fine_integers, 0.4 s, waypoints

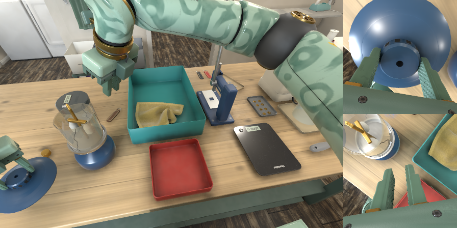R 486 48 305, 26 28 -92, 71 -71 -1, 18. L 413 355 110, 0 0 -100, 57 -82 0, 54. Base. Head -14 46. Camera 126 -20 553, 67 -17 -72, -25 -97 0
48636,4773,30529,-27140,-11188,-5333,1752,41269,35503,10995,29961,9416,-1,5439,0,0,0,-2491,8003

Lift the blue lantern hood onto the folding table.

52957,12329,29158,-26973,-11332,-5392,1752,41289,35564,4926,30045,9122,-11,4431,1,8,4,-2486,8003
